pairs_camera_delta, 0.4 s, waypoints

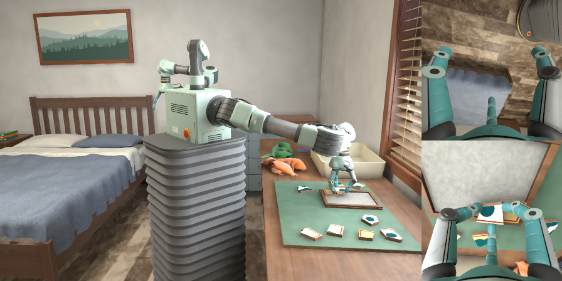R 548 204 1380, 3 98 22, -85 -9 52, 41, tips 0 -27 147, 25 14 147, -26 15 146. L -266 -203 1983, 3 97 23, 56 18 -81, 142, tips 0 82 147, 71 -41 147, -71 -41 147. Base. Camera 584, -3 -97 -23

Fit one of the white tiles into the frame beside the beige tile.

R: position x=+0 y=-2 z=+0 grip=-1 thumb thumb_x=+0 thumb_y=+0 thumb_z=+0 index index_x=+0 index_y=+1 index_z=+0 middle middle_x=-1 middle_y=+1 middle_z=+0 | L: position x=+0 y=+0 z=+0 | base forward=+0 left=+0 turn_left=+0.0
